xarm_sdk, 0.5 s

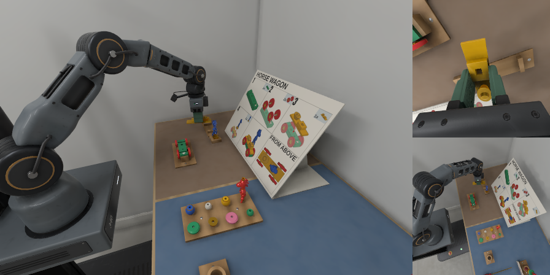R 532 303 87, 0 0 -100, 28 96 0, 25. Base. Camera 377 -439 441, 20 83 -52, 96 -28 -7
arm.set_servo_cartesian([532.5, 303.0, 86.9, 180.0, -0.1, 163.5])
arm.set_gripper_position(227)
base.move(0.0, 0.0, 0.0)

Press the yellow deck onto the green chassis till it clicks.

arm.set_servo_cartesian([498.7, 271.0, 95.6, 180.3, -0.2, 203.6])
arm.set_gripper_position(0)
base.move(0.3, 0.0, 0.0)
